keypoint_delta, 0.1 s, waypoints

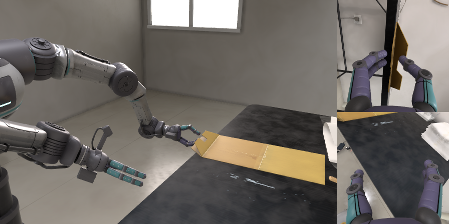R -73 322 518, 84 50 20, 38 -30 -87, 83, tips 0 -50 96, 8 49 97, -8 49 97. L 94 425 909, 95 9 -30, 8 -100 -3, 17, tips 0 14 96, 8 -14 96, -8 -14 96. Camera 428, 0 34 94, 100 0 0

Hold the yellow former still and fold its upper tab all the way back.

R500500500 L515501492501500500501500500i500499501m500499501
